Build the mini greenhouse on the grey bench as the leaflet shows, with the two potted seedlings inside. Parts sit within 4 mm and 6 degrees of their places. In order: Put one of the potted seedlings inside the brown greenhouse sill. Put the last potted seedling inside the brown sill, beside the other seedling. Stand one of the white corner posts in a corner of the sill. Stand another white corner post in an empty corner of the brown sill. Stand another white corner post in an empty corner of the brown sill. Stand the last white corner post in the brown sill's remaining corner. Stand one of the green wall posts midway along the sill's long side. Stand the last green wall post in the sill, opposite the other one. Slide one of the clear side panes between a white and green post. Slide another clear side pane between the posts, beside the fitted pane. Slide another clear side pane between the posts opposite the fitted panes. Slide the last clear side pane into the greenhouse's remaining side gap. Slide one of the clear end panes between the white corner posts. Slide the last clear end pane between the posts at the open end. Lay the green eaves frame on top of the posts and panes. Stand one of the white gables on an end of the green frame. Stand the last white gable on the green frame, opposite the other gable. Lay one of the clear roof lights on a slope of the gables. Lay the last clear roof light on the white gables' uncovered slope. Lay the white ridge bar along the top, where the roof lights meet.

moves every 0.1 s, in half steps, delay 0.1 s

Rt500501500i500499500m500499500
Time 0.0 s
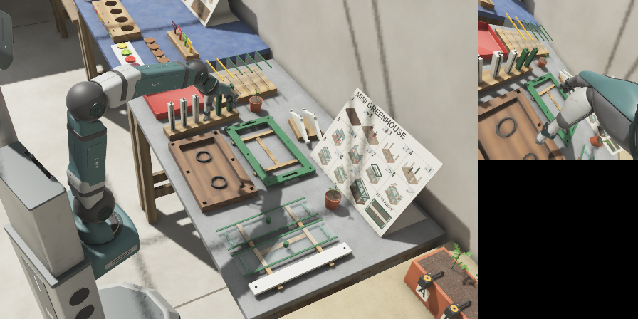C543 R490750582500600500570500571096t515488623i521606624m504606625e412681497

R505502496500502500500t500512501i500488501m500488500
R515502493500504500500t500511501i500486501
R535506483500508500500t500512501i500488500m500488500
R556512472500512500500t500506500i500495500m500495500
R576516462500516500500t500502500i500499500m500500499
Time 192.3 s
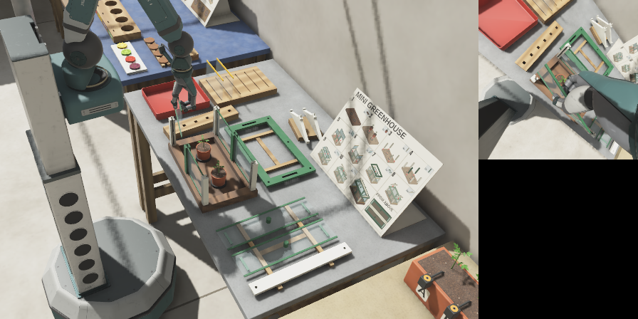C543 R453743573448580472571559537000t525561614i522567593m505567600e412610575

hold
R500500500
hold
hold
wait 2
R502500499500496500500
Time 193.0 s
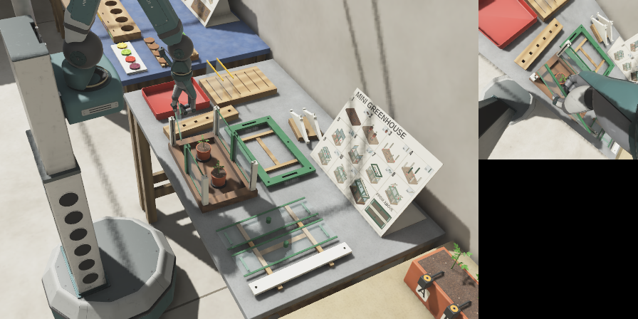C543 R453744572447580472572559537000t525561614i522567593m505567600e413611574

R501500497499490498500
R503500495499484496500
R502500493499480496500
R501502491499478496500
R502504493499482496500
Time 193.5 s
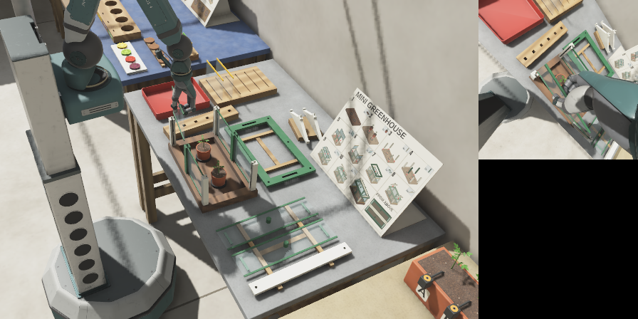C543 R453745571453581465568558546000t525561614i522567593m505567600e413611574

R503508495499488498500
R501510497
R500510500
R500510500499500498500
R500512500
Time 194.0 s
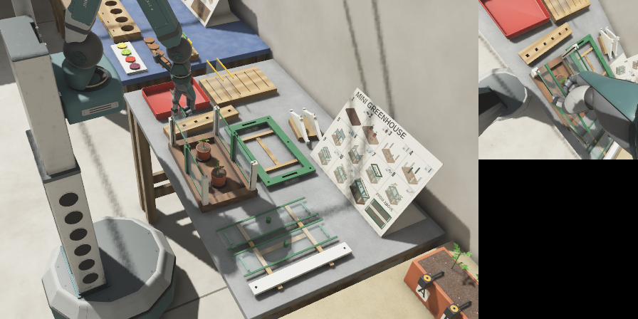C543 R454747570457582462565557550000t525561614i522567593m505567600e415611574

R500512500
R500512500
R500510500
R498510501
R501510502
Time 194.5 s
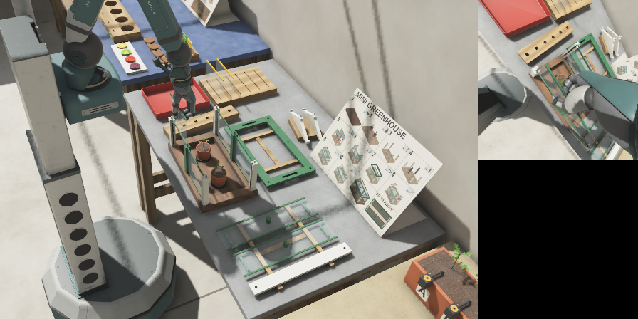C543 R454750570458582462565557550000t525561614i522567593m505567600e418612574

R501508502
R500506500
hold
hold
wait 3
R500510500
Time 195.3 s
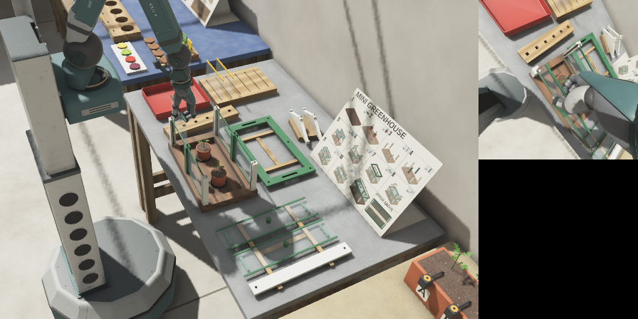C543 R454752570458582462565557550000t525561614i522567593m505567600e420613574

R500522500
R501534502
R499542503
R499548503500500500500
R499550503
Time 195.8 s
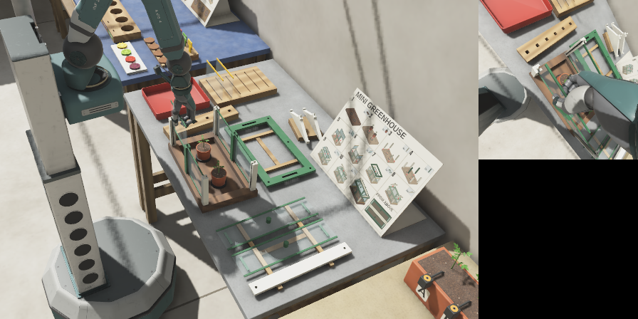C543 R454759570458582462565557550000t525561614i522567593m505567600e428617574

R501550502
R501548502
R501546502
R499544503
R499536503
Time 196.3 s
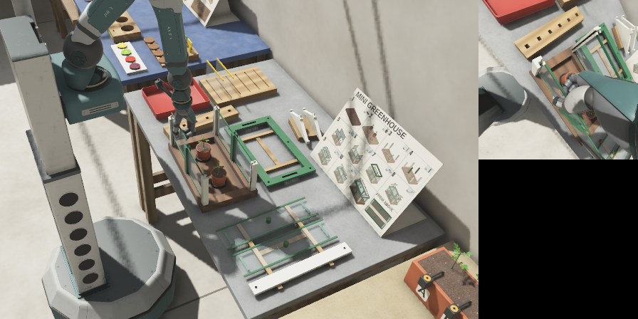C543 R454772570457582462565557550000t525561614i522567593m505567600e442626573

R501526502
R501516502
R499510503
hold
hold
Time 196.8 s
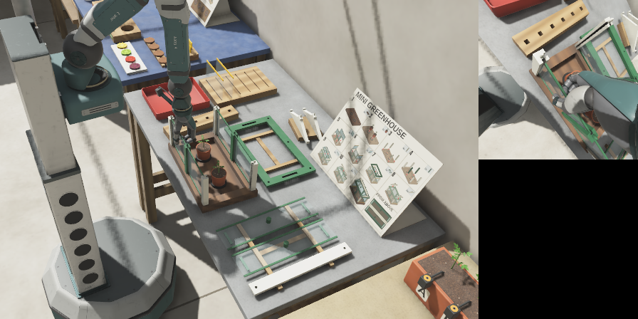C543 R454779571458582462565557550000t525561614i522567593m505567600e448632573

hold
hold
hold
Rt502484508i500499500
hold
Rt503484507
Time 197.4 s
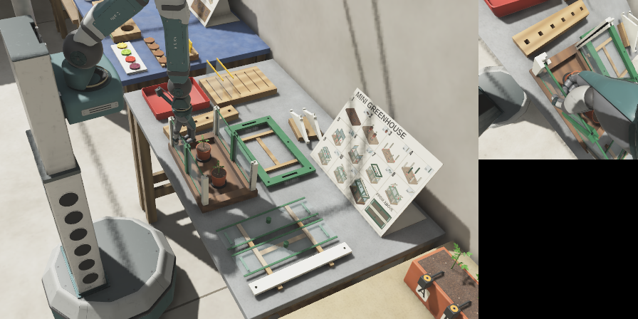C543 R454779571458582462565557550000t526555618i522567593m505566600e449632573

Rt497485506i500501500
Rt492492503m500501500
Rt492498500
Rt494500500
Rt497501500
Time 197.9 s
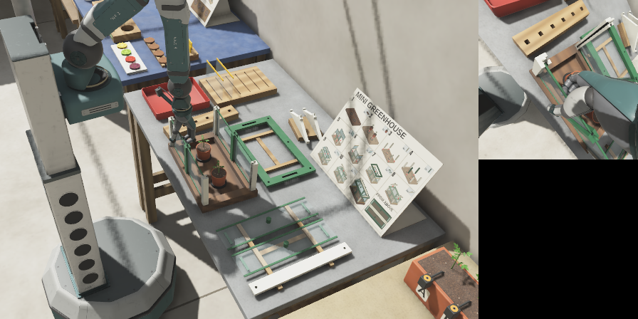C543 R454779571458582462565557550012t520540624i522567593m505567600e449632574

Rt498502499
Rt498502499
Rt498502499
Rt499502499
Rt499501500
R502498499
R503494501
R503482503
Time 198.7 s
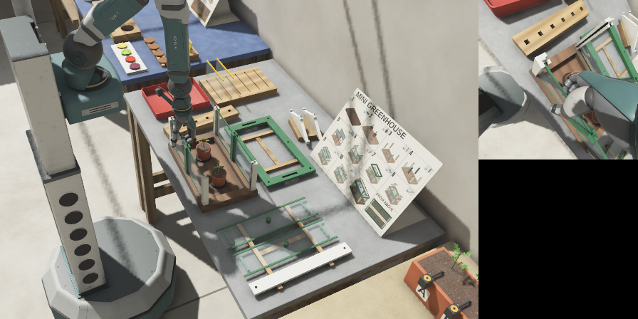C543 R454779571458582462565557550009t516543623i522567593m505567600e448632574

R503468503
R501446502
R501430504
R505428517501498502500
R511440534501496502500
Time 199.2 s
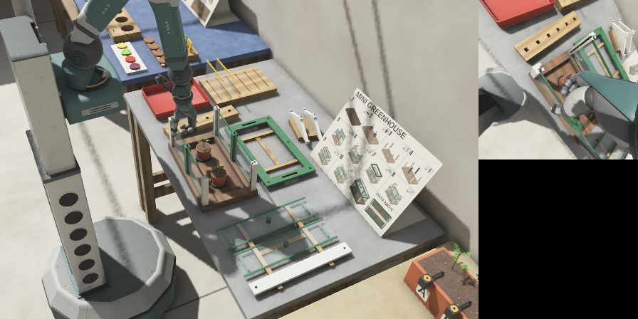C543 R454766572458582462565557551009t515543623i522567593m505567600e438622574

R519462561501492502500
R524484585501492502500
R528498598501492502500
R530504604501492502500
R530506606
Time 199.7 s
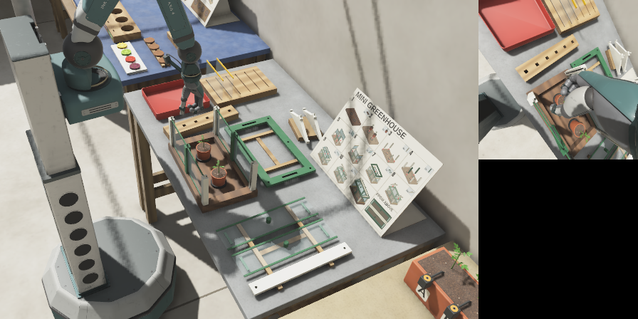C543 R461759592460582459560557556009t515543623i522567593m505567600e430618584

R529508606501498502500
R528508604501500502500
R530506606
R530506606500504500500
R529506606500508500500
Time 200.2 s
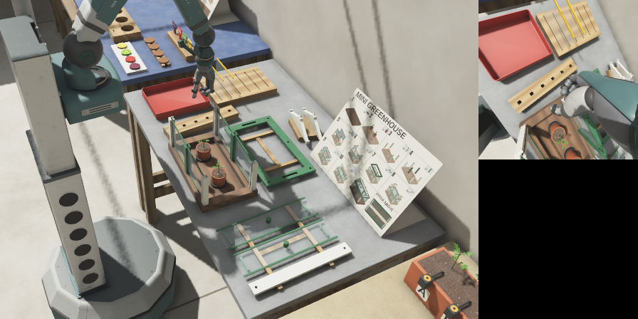C543 R469760620459581459558558557009t515543623i522567593m505567600e435625599

R529506606500510500500
R530506604500510500500
R530506604500510500500
R530506604500512500500
R530506604500512500500
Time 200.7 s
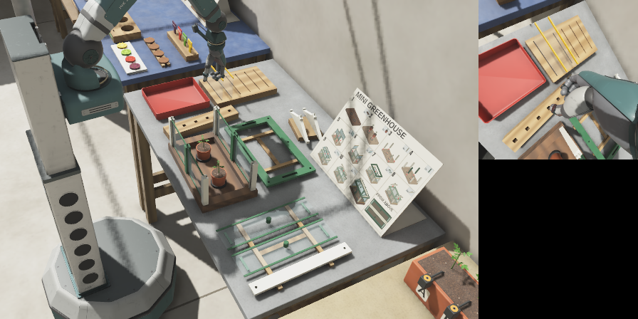C543 R477761648454581462562559551009t515543623i522567593m505567600e439634613

R530506604500514500500
R530506604500514500500
R529508600500514500500
R525512587500514500500
R519518569502512499500
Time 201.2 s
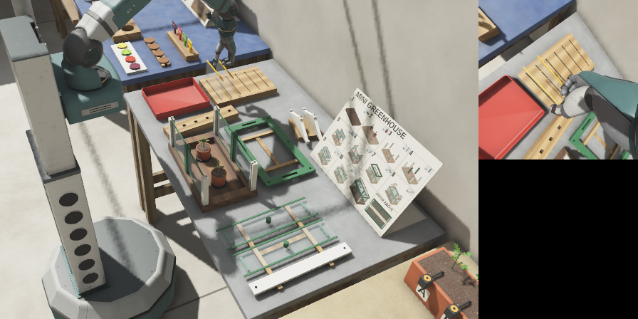C543 R485763676449580468567561542009t515543623i522567593m505567600e442650627

R513520542
R506518519502504499500
R502510506
hold
hold
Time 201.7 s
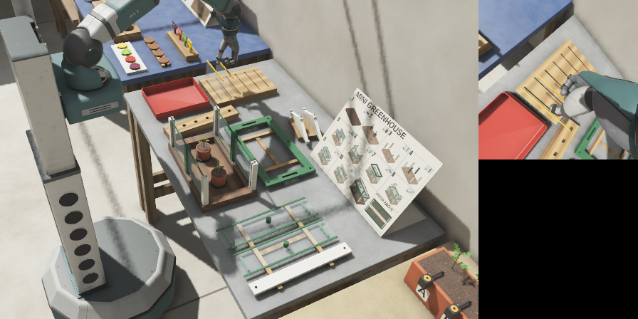C543 R487767685447580471570560539009t515543623i522567593m505567600e444660632

R502500499
hold
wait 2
R502502499
R504508501
R507522502
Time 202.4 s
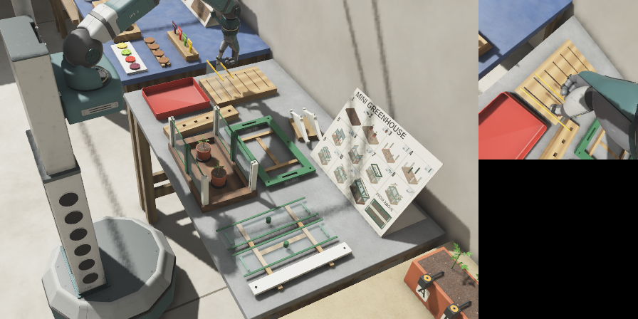C543 R487767685448580471570560539009t515543623i522567593m505567600e444661632

R507534502
R504546501500500500500
R502554499
R500550500
R499542498
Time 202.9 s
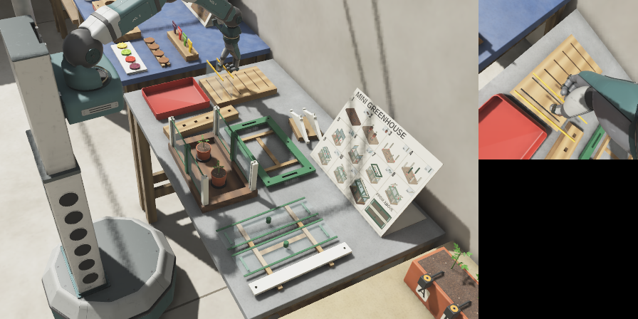C543 R489777685447580471570560539009t515543623i522567593m505567600e446669634

R497530499
R495518497
R495508497
hold
R497500499
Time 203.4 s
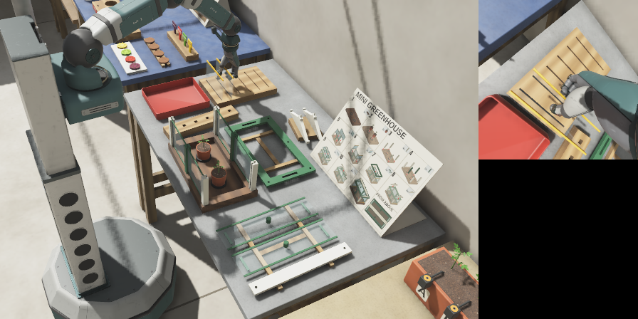C543 R488784685447580471570560539009t515543623i522567593m505567600e447673634

hold
hold
hold
Rt504515493
hold
Rt504515492
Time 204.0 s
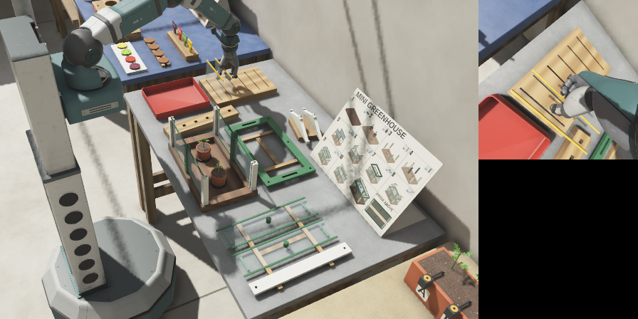C543 R488784684447580471570560539006t516546622i522567593m505567600e447672634

Rt503514491
Rt503514490
Rt503513490m500499500
Rt502512491
Rt501511492
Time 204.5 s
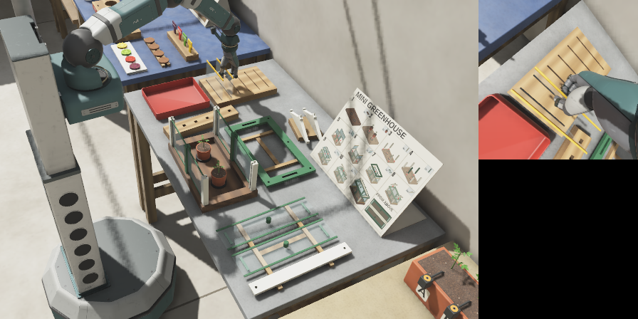C543 R488784684447580470570560539000t519561614i522567593m505569599e447672634

R502500499500500500500
Rm500497501
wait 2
R501496502
R501490502
R502482499
R502476499
R500468500
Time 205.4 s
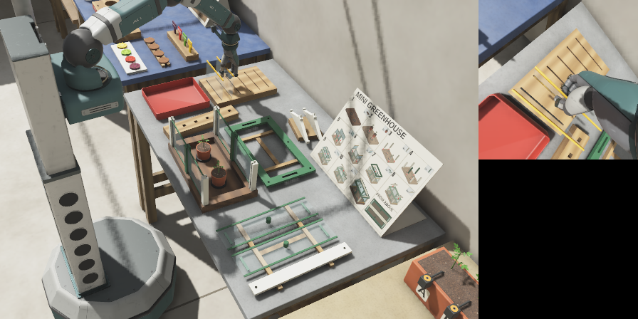C543 R488782684447580470570560539000t519561614i522567593m505569599e447671634

R500460500
R499444496500502500500
R497430490500504500500t506509493
R495416485500506500500
R494408479500510500500
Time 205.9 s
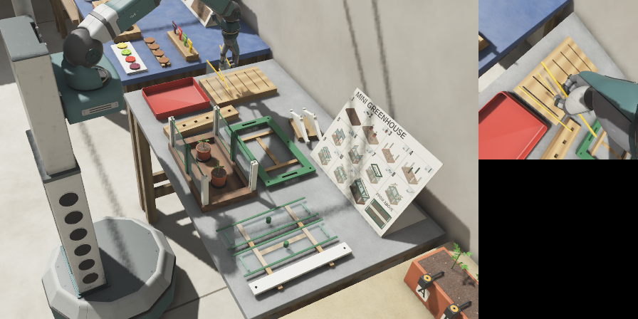C543 R487767683447580472571560538000t521562614i522568593m505568599e445661632

R491414469498514501500
R488426460499520503500t503508494
R481446445498528501500t502508495
R476464430500534500500
R473478418498540501500
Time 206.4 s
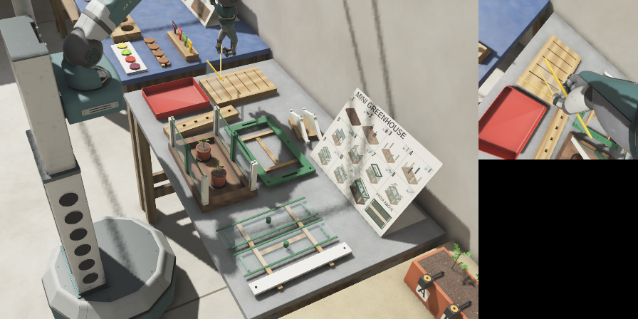C543 R483748672443580483577560523000t524562614i522569593m505568599e439642622

R473484412499544503500
R475488411498546501500
R475490411500548500500
R474490410498548501500
R476488409499548503500
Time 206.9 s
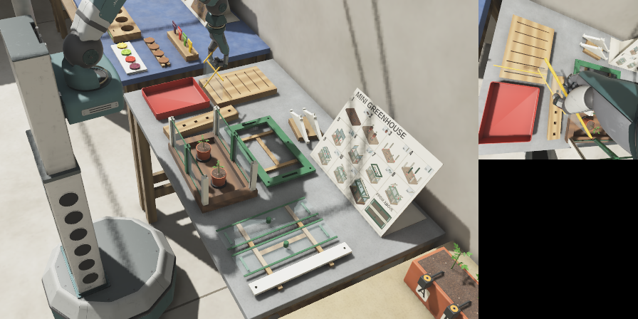C543 R476745650441580508579560489000t524562614i522569593m505568600e432626608

R478488408499550503500
R478488408500552500500
R478488408500554500500
R479490406499556503500
R481492405499556503500
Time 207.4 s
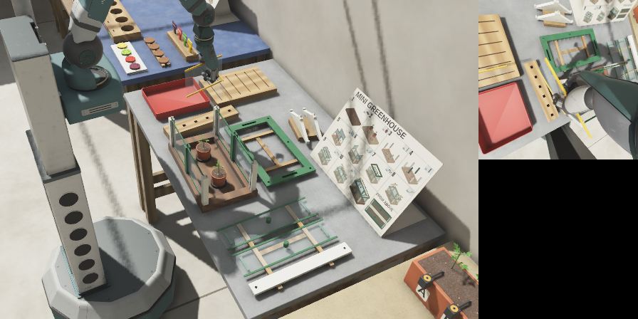C543 R470741626451580535564560453000t524562614i522569593m505568600e423616593

R483494411500556500500
R485502425500548500500
R491512442499536503500
R496518466499522503500
R500520485500510500500
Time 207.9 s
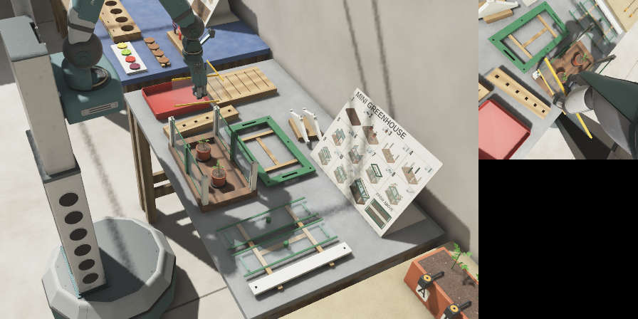C543 R466742606470580552538560430000t524562614i522569593m505568600e416612583

hold
hold
R500500500
hold
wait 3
R499500498500496500500
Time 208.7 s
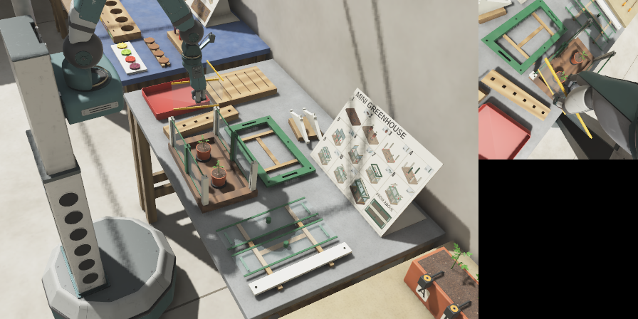C543 R466744606471580553537560429000t524562614i522569593m505568600e418613583

R499500498501490502500
R499500496499480503500
R499500496499472503500
R499502496499472503500
R499506496501478502500
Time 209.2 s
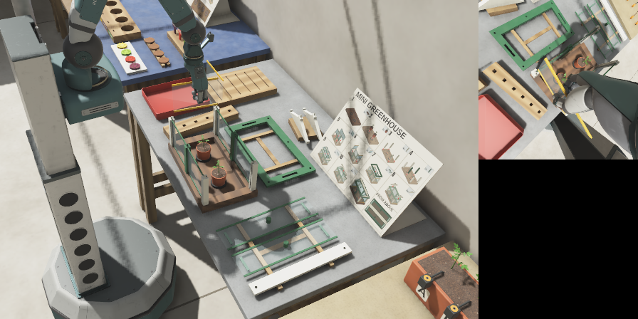C543 R466744605462579547547561436000t524562614i522569593m505568600e419613583

R499508496501488502500
R499510498
R500510500500498500500
R500510500
R500512500
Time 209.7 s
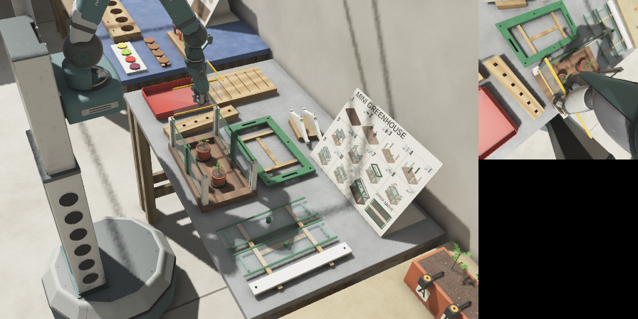C543 R465747604457579544551561440000t524562614i522569593m505568600e422614584

R500512500
R500510500
R498510501
R498512501
R501510502
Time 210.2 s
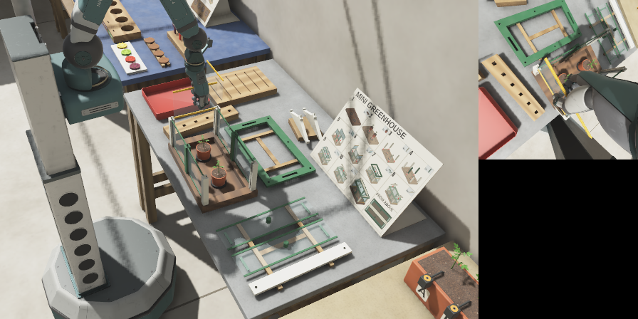C543 R465750604457579544551561440000t524562614i522569593m505568600e425616584

R502508499
R500506500
hold
hold
hold
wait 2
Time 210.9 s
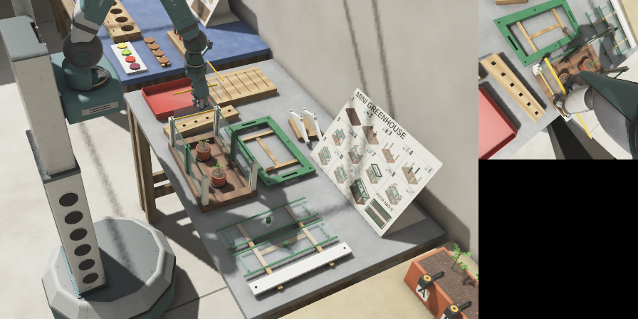C543 R465752604457579544551561440000t524562614i522569593m505568600e426616585

R500510500
R497522499
R497536499
R498544501
R498548501
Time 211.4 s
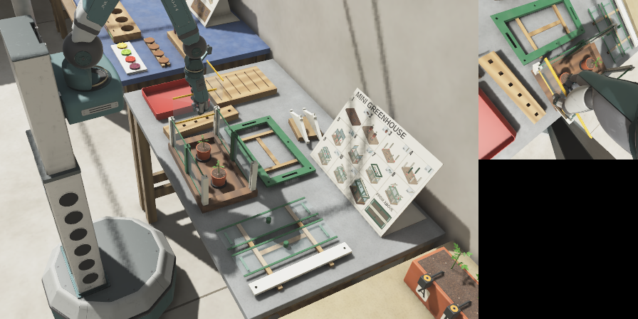C543 R465758604457579544551561440000t524562614i522569593m505568600e430619586

R498548501
R499548503
R501548502
R501548502
R498544501
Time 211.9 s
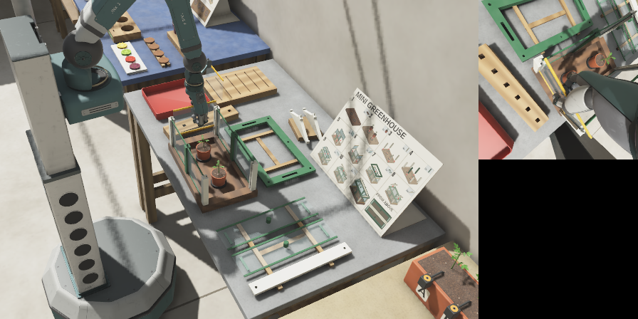C543 R465771604457579544551561440000t524562614i522569593m505568600e442627589

R498534501
R500526500
R500516500
R500510500
hold
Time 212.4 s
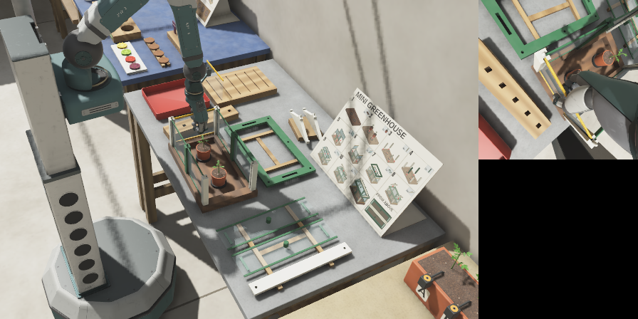C543 R464778605457579544551561440000t524562614i522569593m505568599e448633591

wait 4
Rt502485508i500499500m500499500
hold
Rt502484508
Rt499484506i500501500m500501500
Rt494491503i500501500m500501500
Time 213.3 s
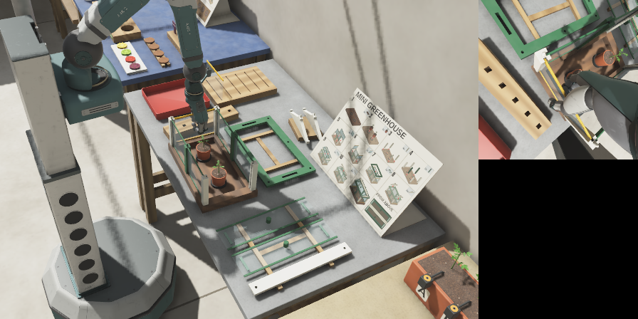C543 R464779605457579544552561440004t526549621i522568593m505567599e449634591

Rt493498501
Rt494501500
hold
Rt497501500
Rt497501499
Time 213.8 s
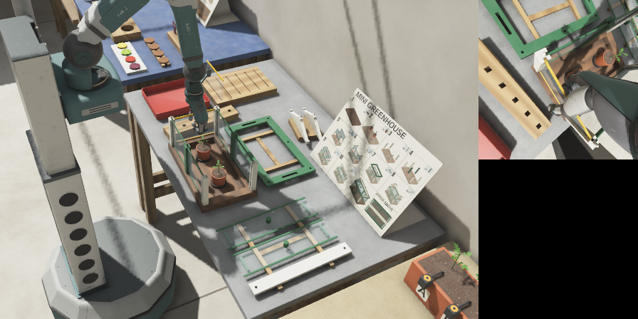C543 R464779605457579544552561440012t519541624i522569593m505568600e449634591

hold
hold
R500498500t500503499
R502494499
R501484497
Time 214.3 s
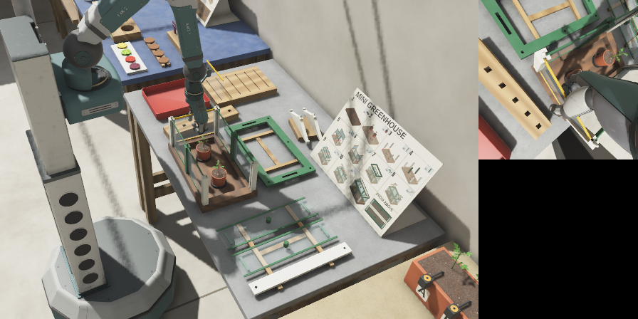C543 R464779605457579544552561440010t516543623i522569593m505568599e449634591

R503470497
R501450497
R500434500
R500430508500496500500
R501434518500490500500
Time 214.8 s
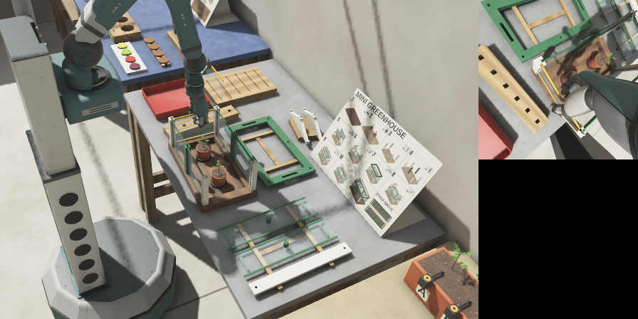C543 R465768604457579544552561440008t516545623i522569593m505568599e440626588

R504454532500480500500
R505474542500472500500
R506490553500468500500
R508500560500466500500
R507504565500464500500
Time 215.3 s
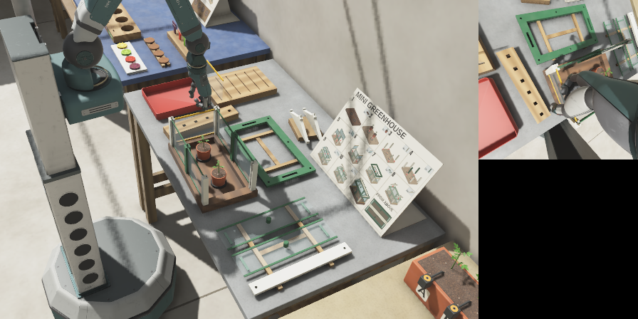C543 R466757613450579535563561452008t516545623i522569593m505568599e432621591

R510506566500464500500
R508506567502464499500
R510506566501464497500
R510506568502464499500
R511506570500464500500
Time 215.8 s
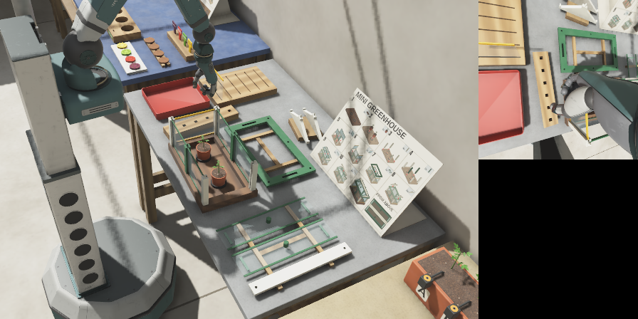C543 R468759631441579517575561476008t516545623i522569593m505568599e434625601

R512506574502464499500
R512506574501466497500
R513506576502466499500
R513506577502464499500
R515506581502464499500
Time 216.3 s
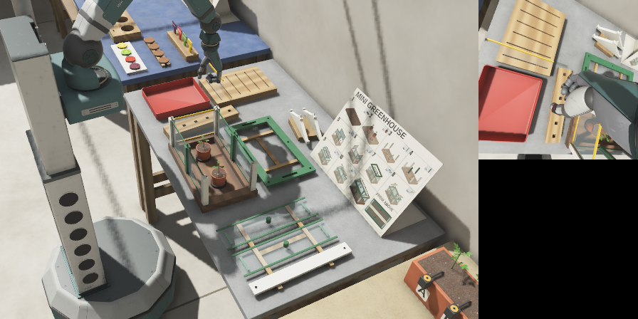C543 R471760650439579497579561503008t516545623i522569593m505568599e437632613

R517506581502464499500
R517508583502464499500
R517510581501466497500
R514516571501472497500
R511520557502478499500
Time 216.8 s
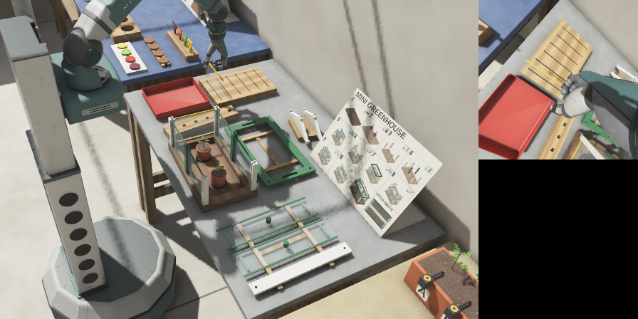C543 R476763671444579477574561530008t516545623i522569593m505568599e439644625

R508520533502486499500
R505516515502494499500
R502508506502498499500
hold
R500500500
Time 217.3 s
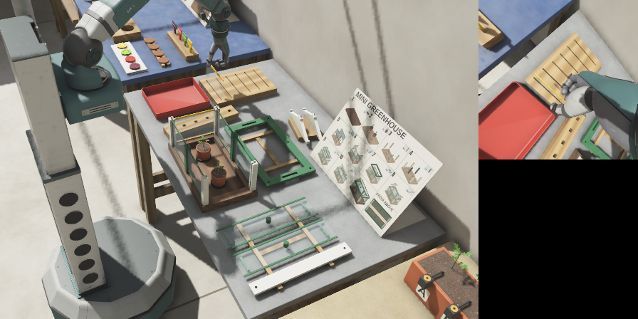C543 R478767679447580471570560539008t516545623i522569593m505568599e440652630

R499500498500500500500
hold
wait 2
R503506501
R504516501
R504536501
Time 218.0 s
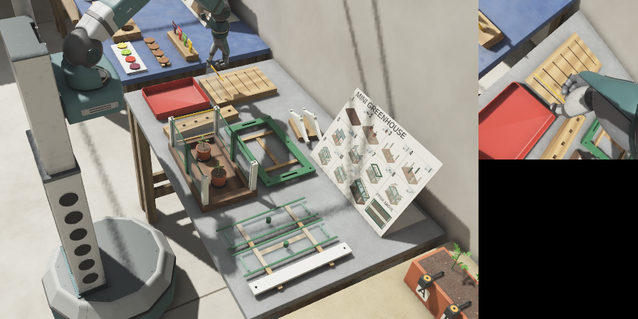C543 R478768680447580471570560539008t516545623i522569593m505568599e440652630

R503552501
R500560500
R500556500
R499544498
R497528497
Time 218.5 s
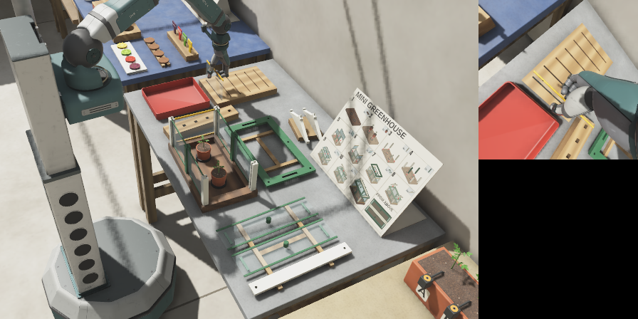C543 R478782680447580470570560539008t516545623i522569593m505568599e443661633

R495514497
R495506497
hold
hold
hold
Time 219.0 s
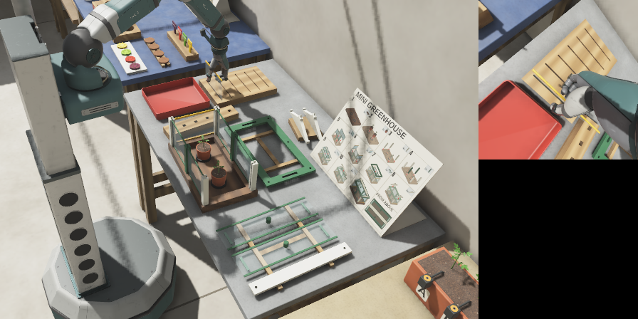C543 R478784679447580471570560539008t516545623i522569593m505568599e444663634

Rt503515493
hold
Rt503515492
R497500499t503514491
R497500499t503513490
Rt503513490
